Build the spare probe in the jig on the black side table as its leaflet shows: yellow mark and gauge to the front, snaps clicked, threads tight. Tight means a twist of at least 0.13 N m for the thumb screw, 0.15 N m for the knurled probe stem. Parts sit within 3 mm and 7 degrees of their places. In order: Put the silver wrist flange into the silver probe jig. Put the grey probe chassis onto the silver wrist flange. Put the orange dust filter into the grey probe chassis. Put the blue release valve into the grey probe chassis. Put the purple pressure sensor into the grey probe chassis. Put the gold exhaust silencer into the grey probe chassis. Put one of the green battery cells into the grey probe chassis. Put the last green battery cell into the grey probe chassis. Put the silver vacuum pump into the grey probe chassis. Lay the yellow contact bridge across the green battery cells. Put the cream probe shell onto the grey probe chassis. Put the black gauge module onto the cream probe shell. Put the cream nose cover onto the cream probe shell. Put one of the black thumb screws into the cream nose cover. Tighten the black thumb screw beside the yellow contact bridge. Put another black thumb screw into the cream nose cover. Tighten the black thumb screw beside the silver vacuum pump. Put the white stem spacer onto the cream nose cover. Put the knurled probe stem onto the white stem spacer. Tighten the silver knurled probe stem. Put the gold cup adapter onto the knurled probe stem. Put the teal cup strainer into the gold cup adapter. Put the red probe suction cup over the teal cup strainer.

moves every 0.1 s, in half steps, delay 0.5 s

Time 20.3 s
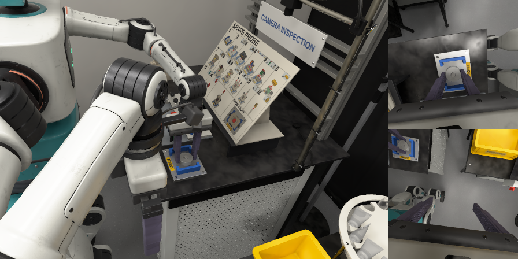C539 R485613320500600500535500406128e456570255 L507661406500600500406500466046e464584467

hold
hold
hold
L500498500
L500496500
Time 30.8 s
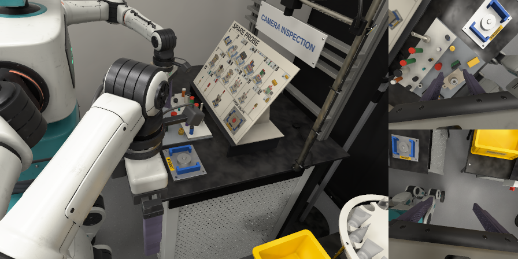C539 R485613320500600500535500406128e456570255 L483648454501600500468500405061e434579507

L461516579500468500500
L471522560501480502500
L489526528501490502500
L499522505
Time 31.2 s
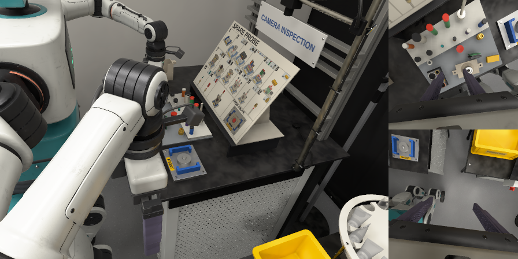C539 R485613320500600500535500406128e456570256 L475649472500600500504500400061e417577516

L500510500
hold
hold
hold
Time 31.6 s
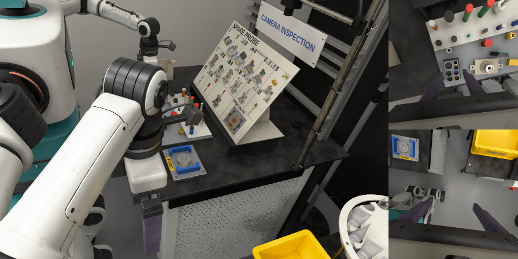C539 R485613320500600500535500406128e456570256 L468653487500600499525499403061e401577520

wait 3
L502516499
L502530499500502500500
L500532500
L500526500
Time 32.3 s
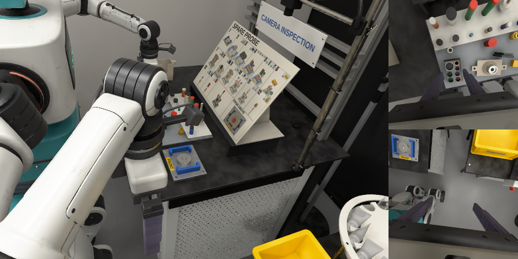C539 R485613320500600500535500406128e456570256 L468655487500600500525500403061e401578520

L500516500
hold
hold
L500500500500500500478
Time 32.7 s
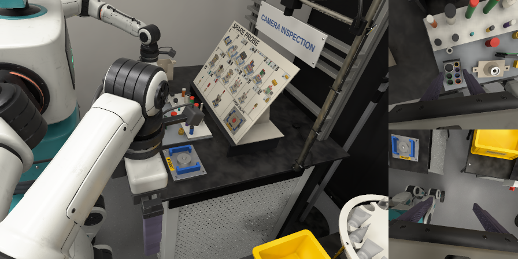C539 R485613320500600500535500406128e456570256 L468659487500600500524500403061e402579519

hold
hold
hold
hold
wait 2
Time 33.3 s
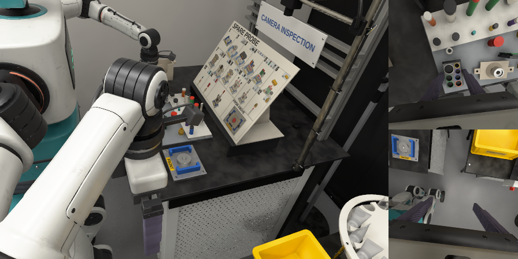C539 R485613320500600500535500406128e456570256 L468662487500600500524500403061e402580519

hold
L501482495500502500500
L507464484500506500500
L520458460502516499500
L532462434500528500500e559490490
L539468421500536500500
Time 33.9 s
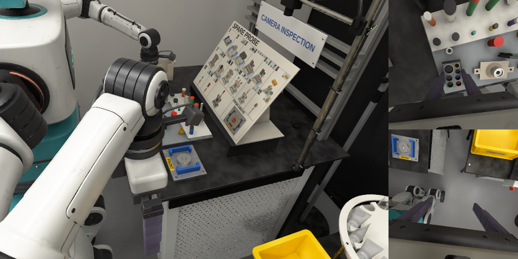C539 R485613320500600500535500406128e456570256 L468662487500600500524500403050e402580519

L539476418500540500500
L538482416500542500500
L539484418497544499500
L539486421497548499500
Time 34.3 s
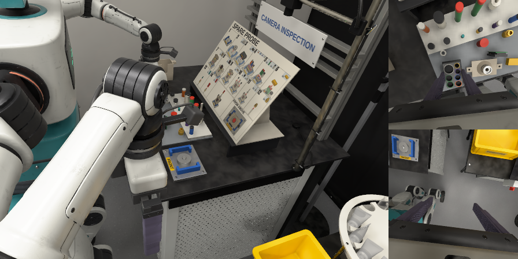C539 R485613320500600500535500406128e456570256 L471655481500600500515500401050e405579519

L539486421499548498500
L539488421502548499500e573492454
L537490422500548500500e571490448
L537494422500548500500
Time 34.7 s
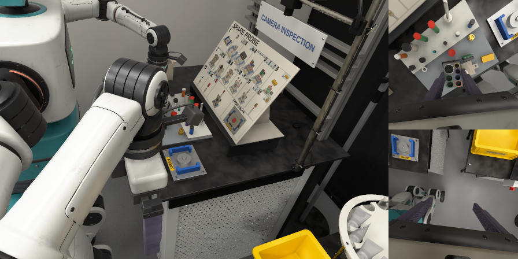C539 R485613320500600500535500406128e456570255 L479650462500600501484501401050e422579514

L537494422499548498500
L538494419499546498500
L541496417499544498500
L542500414499542498500
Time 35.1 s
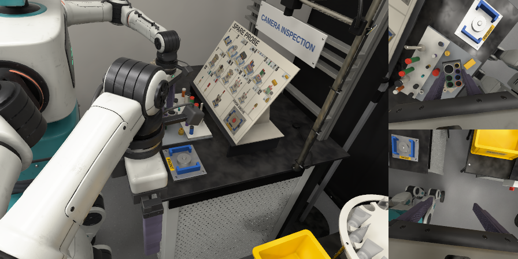C539 R485613320500600500535500406128e456570255 L488647444500600501449500414050e439578504

L540506415499538498500
L537516422499532498500e539500425
L532526434499526498500
L521530462499514498500
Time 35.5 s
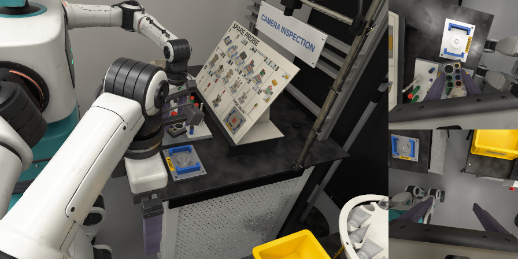C539 R485613320500600500535500406128e456570256 L496646427499600500421500438050e452578491

L506528487499504498500
L500516500
L499506503
hold
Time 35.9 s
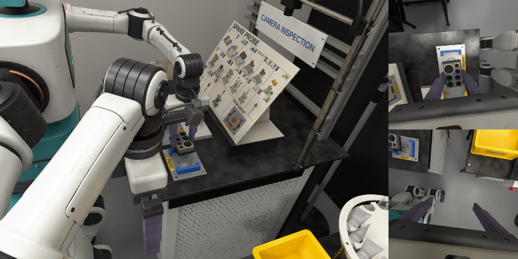C539 R485613320500600500535500406128e456570256 L504649408499600500407500462050e463578473

hold
hold
hold
hold
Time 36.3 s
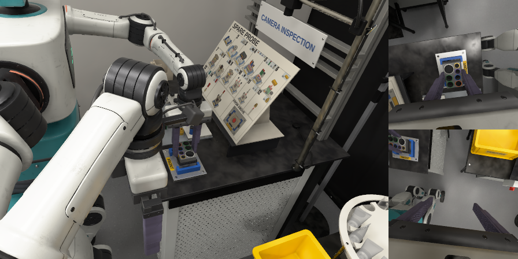C539 R485613320500600500535500406128e456570256 L506653405500600500406500466050e464581468

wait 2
L500500500
L500504500
L500508500
L500510500
L500510500
L500508500
L500508500
L500510500
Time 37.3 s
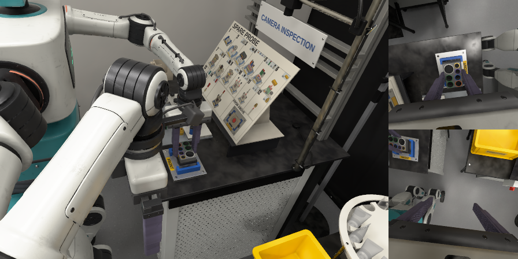C539 R485613320500600500535500406128e456570255 L506654405500600500406500466050e464581468

L500508500
hold
L500500500
hold
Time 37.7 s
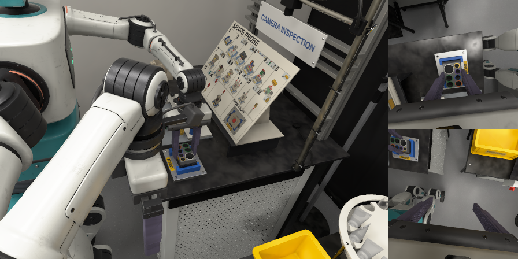C539 R485613320500600500535500406128e456570255 L506656405500600500406500466050e464582468

hold
hold
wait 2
L500508500
L500514500
